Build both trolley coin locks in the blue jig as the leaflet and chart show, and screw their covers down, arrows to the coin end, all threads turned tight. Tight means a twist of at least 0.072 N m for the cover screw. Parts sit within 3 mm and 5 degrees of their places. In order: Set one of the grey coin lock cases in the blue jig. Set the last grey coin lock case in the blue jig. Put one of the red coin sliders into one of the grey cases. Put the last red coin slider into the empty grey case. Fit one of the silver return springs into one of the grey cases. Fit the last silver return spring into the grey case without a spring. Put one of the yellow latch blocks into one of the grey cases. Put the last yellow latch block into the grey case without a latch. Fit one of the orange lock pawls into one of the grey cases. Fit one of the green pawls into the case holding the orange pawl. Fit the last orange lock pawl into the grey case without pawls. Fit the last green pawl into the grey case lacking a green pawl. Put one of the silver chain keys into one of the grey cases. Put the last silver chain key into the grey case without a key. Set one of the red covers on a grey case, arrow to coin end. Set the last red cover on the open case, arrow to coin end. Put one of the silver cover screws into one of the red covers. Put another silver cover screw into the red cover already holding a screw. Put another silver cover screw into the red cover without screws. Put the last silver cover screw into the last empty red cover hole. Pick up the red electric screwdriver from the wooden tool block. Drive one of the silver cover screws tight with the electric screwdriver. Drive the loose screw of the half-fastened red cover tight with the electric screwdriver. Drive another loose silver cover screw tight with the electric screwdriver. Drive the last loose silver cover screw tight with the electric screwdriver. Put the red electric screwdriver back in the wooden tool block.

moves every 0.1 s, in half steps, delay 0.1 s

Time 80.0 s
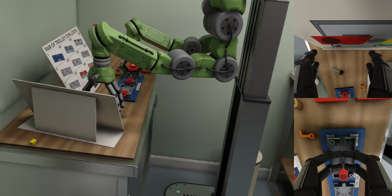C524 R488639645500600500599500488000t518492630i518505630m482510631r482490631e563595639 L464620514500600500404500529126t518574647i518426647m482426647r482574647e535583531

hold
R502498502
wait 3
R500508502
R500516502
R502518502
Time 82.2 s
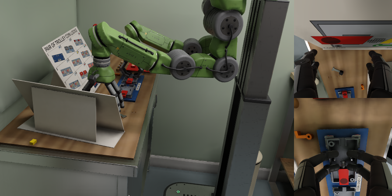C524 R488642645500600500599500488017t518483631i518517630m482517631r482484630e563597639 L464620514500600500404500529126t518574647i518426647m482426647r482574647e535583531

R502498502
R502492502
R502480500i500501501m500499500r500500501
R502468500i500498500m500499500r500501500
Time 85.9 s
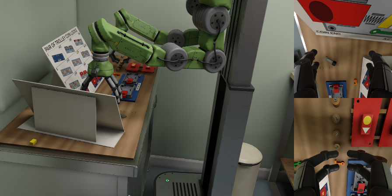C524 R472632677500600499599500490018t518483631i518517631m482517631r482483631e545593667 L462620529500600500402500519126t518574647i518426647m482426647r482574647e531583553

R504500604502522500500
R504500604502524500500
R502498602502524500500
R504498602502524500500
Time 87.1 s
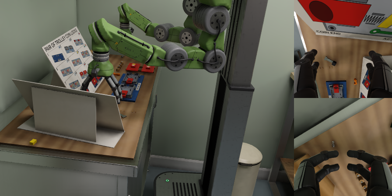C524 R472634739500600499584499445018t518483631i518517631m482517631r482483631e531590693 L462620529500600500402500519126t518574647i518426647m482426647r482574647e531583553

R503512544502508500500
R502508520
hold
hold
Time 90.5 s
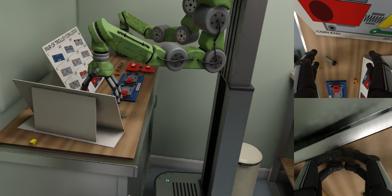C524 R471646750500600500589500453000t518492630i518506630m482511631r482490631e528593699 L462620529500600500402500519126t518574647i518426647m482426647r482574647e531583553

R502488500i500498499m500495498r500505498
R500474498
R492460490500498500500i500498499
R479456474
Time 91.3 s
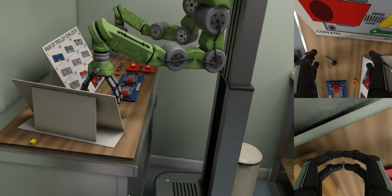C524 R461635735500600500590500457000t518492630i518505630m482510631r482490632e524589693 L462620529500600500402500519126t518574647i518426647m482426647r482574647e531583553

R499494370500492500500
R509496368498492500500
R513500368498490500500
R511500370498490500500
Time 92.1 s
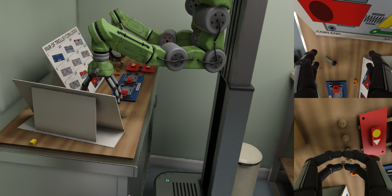C524 R464634682500600501595500469000t518492630i518505630m482510631r482490632e537594669 L462620529500600500402500519126t518574647i518426647m482426647r482574647e531583553

R513500370498490500500e513506462
R513498370498490500500e509504464
R511498370498490500500e503502466
R511500370498490500500e497502464
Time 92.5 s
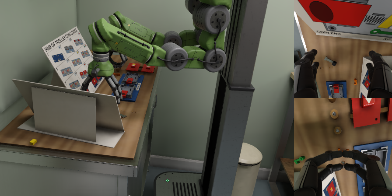C524 R466634655500600501597500476000t518492630i518505630m482510631r482490632e540595661 L462620529500600500402500519126t518574647i518426647m482426647r482574647e531583553

R511500370498490500500e493496464
R511500372498492500500e489494462
R515498372498492500500
R521500373498492500500
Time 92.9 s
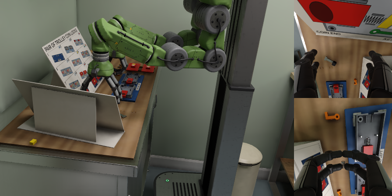C524 R469635629500600501598500482000t518492630i518505630m482510631r482490632e539594654 L462620529500600500402500519126t518574647i518426647m482426647r482574647e531583553

R535498381498492500500e497498462
R552500395498494500500e509498468
R560502419498494500500e522502479
R557506445e524510489
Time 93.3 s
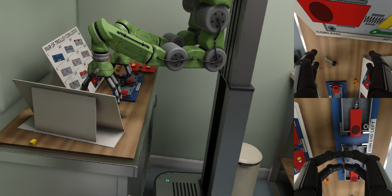C524 R478635607500600501599500486000t518492630i518505630m482510631r482490632e540594647 L462620529500600500402500519126t518574647i518426647m482426647r482574647e531583553

R539514469e518514498
R520520488
R508514498
hold
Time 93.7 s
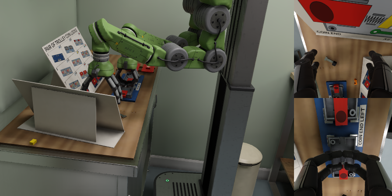C524 R483638602500600501599500487000t518492630i518505630m482510631r482490632e543596646 L462620529500600500402500519126t518574647i518426647m482426647r482574647e531583553

hold
hold
hold
R502500502
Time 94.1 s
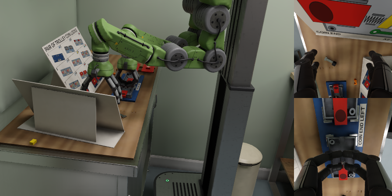C524 R483638602500600500599500487000t518492630i518505630m482510631r482490632e543596646 L462620529500600500402500519126t518574647i518426647m482426647r482574647e531583553

hold
R500500504
R500500506498498500500
R500504506
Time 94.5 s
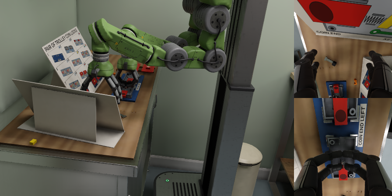C524 R483638602500600500599500488000t518492630i518505630m482510631r482490632e543597647 L462620529500600500402500519126t518574647i518426647m482426647r482574647e531583553

R502512504
R502514504
R502514502
R502510500
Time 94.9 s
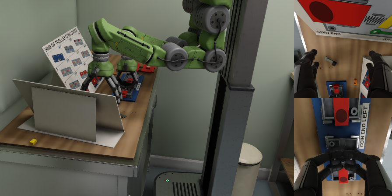C524 R483641603500600500599500488000t518492630i518505630m482510631r482490632e543598647 L462620529500600500402500519126t518574647i518426647m482426647r482574647e531583553

R502504498
R502500498
hold
hold
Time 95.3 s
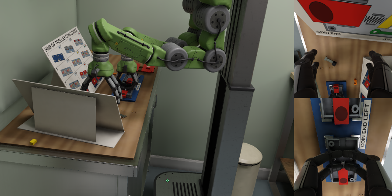C524 R483642602500600500599500488000t518492630i518505630m482510631r482490632e543599647 L462620529500600500402500519126t518574647i518426647m482426647r482574647e531583553

hold
hold
hold
R502500504
R502500506
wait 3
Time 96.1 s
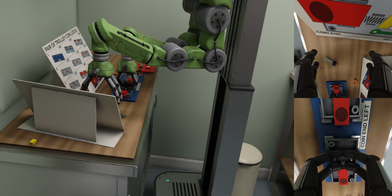C524 R483642603500600499599500488000t518492630i518505630m482510631r482490632e544599647 L462620529500600500402500519126t518574647i518426647m482426647r482574647e531583553

Rt500500499i500499500m500496498r500504498
Rt500496500i500504500m500500498r500500498
Rt500492501i500509501m500505499r500495499
Rt500492501i500511500m500506499r500493499
Rm500506500r500493500
Ri500506500r500496500
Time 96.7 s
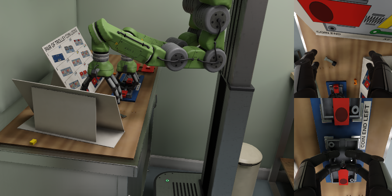C524 R483642603500600500599500488013t518485631i518514630m482515630r482486630e544599647 L462620529500600500402500519126t518574647i518426647m482426647r482574647e531583553

Ri500502500
Rt500499500
R502496502
R502490502
R502478502
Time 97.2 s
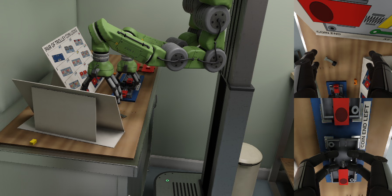C524 R483641603500600500599500488018t518483631i518517630m482517630r482483630e544598647 L462620529500600500402500519126t518574647i518426647m482426647r482574647e531583553

R502468502
R502462502
R502462502
R502468500
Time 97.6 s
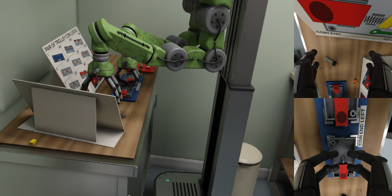C524 R483635603500600499599500488018t518483631i518517630m482517630r482483630e543594647 L462620529500600500402500519126t518574647i518426647m482426647r482574647e531583553

hold
hold
hold
hold
R510488514500504502500t500494500i500506500m500506500r500494500
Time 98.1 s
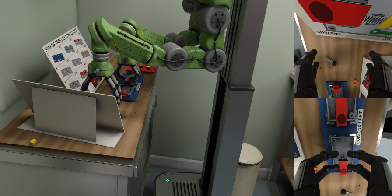C524 R483632603500600500599500488018t518483631i518517630m482517630r482483630e543593646 L462620529500600500402500519126t518574647i518426647m482426647r482574647e531583553

R517478528500508502500t500493500i500507500m500507500r500493500
R517470550500514502500
R508466570500518502500
R482472588500522502500e507490528
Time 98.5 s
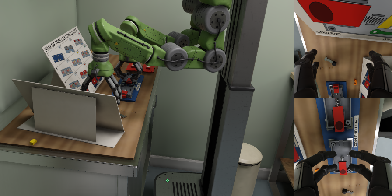C524 R485629608499600499598501483030t518477631i518523630m482523630r482477630e546592649 L462620529500600500402500519126t518574647i518426647m482426647r482574647e531583553

R452482599500528502500e487498522
R428492602500534502500
R418496600500536504500
R416498598498538506500
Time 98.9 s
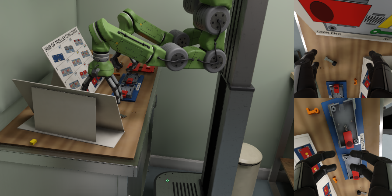C524 R475625629497600499592502461032t518476631i518524630m482524630r482476630e542591655 L462620529500600500402500519126t518574647i518426647m482426647r482574647e531583553

R418498598498540506500
R420498600498540506500e443494523
R418498600498540506500e443484527
R418498600496542506500e441484529
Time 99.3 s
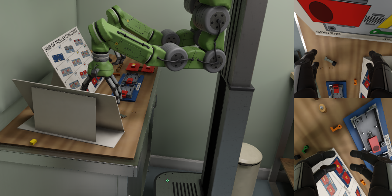C524 R457625649494600498578504437032t518476631i518524630m482524630r482476630e531590660 L462620529500600500402500519126t518574647i518426647m482426647r482574647e531583553

R418498598496542506500
R418498598496542506500
R416498598496540508500
R416504596496538508500
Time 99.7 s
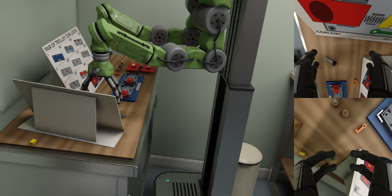C524 R442624666491600498559503420032t518476631i518524630m482524630r482476630e520588665 L462620529500600500402500519126t518574647i518426647m482426647r482574647e531583553

R412510590496538506500
R406522578496536506500
R402530566496534506500
R411536550496528506500
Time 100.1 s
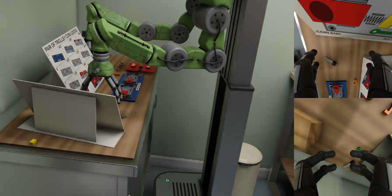C524 R421628686488599497534501406032t518476631i518524630m482524630r482476630e501582676 L462620529500600500402500519126t518574647i518426647m482426647r482574647e531583553

R423532538498520506500
R441528525498514506500
R458518515500510506500
R480508504500506504500
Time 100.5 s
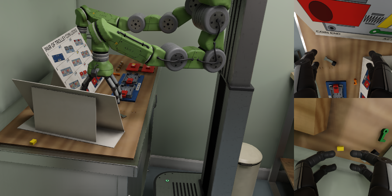C524 R407634693486599497521500402032t518476631i518524630m482524630r482476630e492575679 L461620529500600500402500519126t518574647i518426647m482426647r482574647e531583553

hold
hold
R504500498
hold
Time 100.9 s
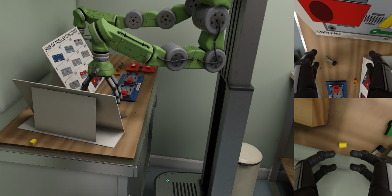C524 R404635694485599497519500402032t518476631i518524630m482524630r482476630e490572680 L462620529500600500402500519126t518574647i518426647m482426647r482574647e531583553

hold
R504498498
hold
R506498498
R506498498
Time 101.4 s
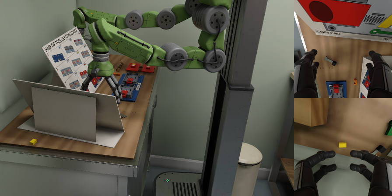C524 R404635693485599497519500402032t518476631i518524630m482524630r482476630e490572680 L462620529500600500402500519126t518574647i518426647m482426647r482574647e531583553

hold
hold
R504510500500498500500
R504524500500496500500
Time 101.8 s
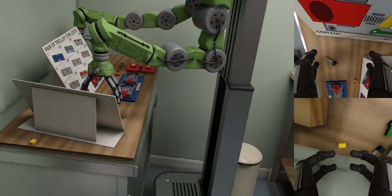C524 R404636693485599497519500402032t518476631i518524630m482524630r482476630e490572680 L462620529500600500402500519126t518574647i518426647m482426647r482574647e531583553

R506534502
R504532502
R504526500500498502500
R504516500
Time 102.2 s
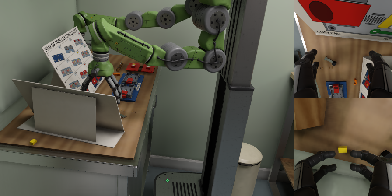C524 R404643694485599497521500402032t518476631i518524630m482524630r482476630e490573680 L462620529500600500402500519126t518574647i518426647m482426647r482574647e531583553

R506510498
R504502500500500500500
hold
R504496500
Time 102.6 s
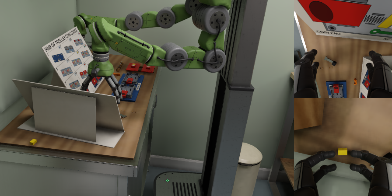C524 R404644693484599497522500402032t518476631i518524630m482524630r482476630e490574680 L462620529500600500402500519126t518574647i518426647m482426647r482574647e531583553

hold
hold
R506496500
hold
R506496500
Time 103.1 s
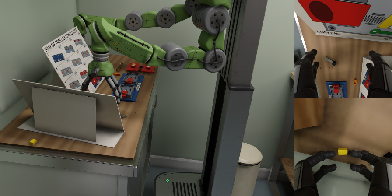C524 R404644694485599497522500402032t518476631i518524630m482524630r482476630e490574680 L462620529500600500402500519126t518574647i518426647m482426647r482574647e531583553

hold
hold
R506498498t500505500i500498500m500498500r500503500
Rt500511500i500492500m500492500r500508500
R506498498500500498500t500512500i500488500m500488500r500512500
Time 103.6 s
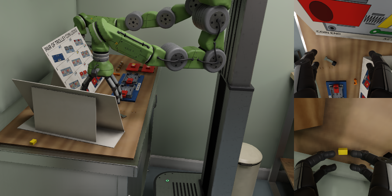C524 R405644693485599497521500402029t518478631i518523630m482523630r482477630e490574680 L462620529500600500402500519126t518574647i518426647m482426647r482574647e531583553

Rt500499500i500499500m500499500r500501500
Rt500499498i500498498m500497498r500503498
Rt500501497i500495496m500497497r500504497
R504498500t500506497i500492496m500492496r500508496
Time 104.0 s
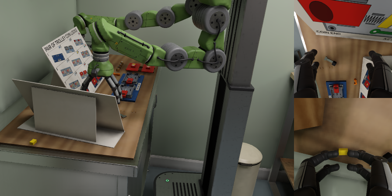C524 R405644693485599497521500402019t518483630i518517630m482517630r482483630e489573680 L462620529500600500402500519126t518574647i518426647m482426647r482574647e531583553

Rt500498502i500502502m500500502r500500502
Rm500498503r500501503
Rt500501500i500499500m500502502r500499502
Rt500505498i500494498m500496498r500504498
